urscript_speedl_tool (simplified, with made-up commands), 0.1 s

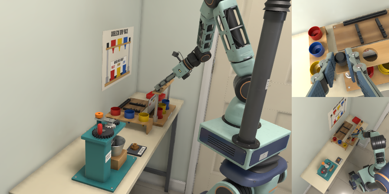R 101 405 1299, -67 71 24, 33 0 94, 23. Camera 621, 2 34 94, 100 -7 0

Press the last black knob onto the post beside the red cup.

speedl(in_tool([-0.014, 0.006, 0.021, 0.02, 0.01, -0.02]), a=5)
rq_move(255)
